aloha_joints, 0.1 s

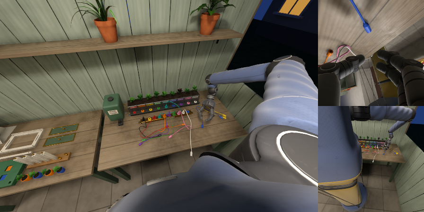R joints 84 68 -123 78 -84 42 -111, 463 -622 954, -52 51 -68, -84 -44 31, 25, tips 0 -25 176, 15 23 178, -15 23 178. Torso joints 924. Base. Camera 127 -43 1737, 61 -26 -75, -40 -92 -1
[1.461, 1.183, -2.150, 1.355, -1.458, 0.733, -1.945, 0.17, 0.000, -0.025, 0.176, 0.015, 0.023, 0.178, -0.015, 0.023, 0.178, 0.924, 0.000, 0.000, 0.000]

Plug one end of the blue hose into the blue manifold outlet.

[1.480, 1.063, -2.356, 1.230, -1.451, 0.934, -2.081, 0.17, 0.000, -0.024, 0.177, 0.015, 0.023, 0.179, -0.015, 0.023, 0.178, 0.924, 0.000, 0.000, 0.000]
